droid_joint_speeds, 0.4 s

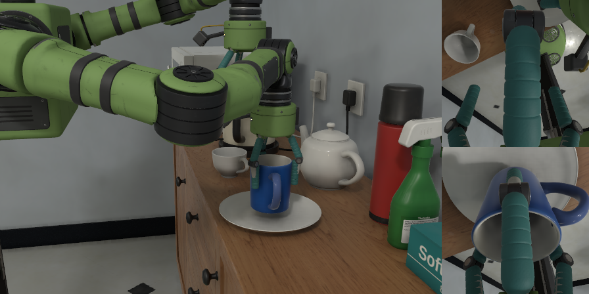R joints 75 36 -72 94 -102 100 -129, 502 -156 86, -1 0 -100, 7 -100 0, 76. L joints 106 4 -87 74 -76 98 -108, 475 -44 231, 0 0 -100, 0 -100 0, 102. Torso joints 675. Camera 255 -931 380, 18 94 -28, 98 -19 0

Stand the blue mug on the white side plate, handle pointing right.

[-0.05, -0.02, -0.03, -0.02, -0.05, -0.06, -0.01, 0.35, 0.00, 0.00, 0.00, 0.00, 0.00, 0.00, -0.01, 0.00, 0.000]
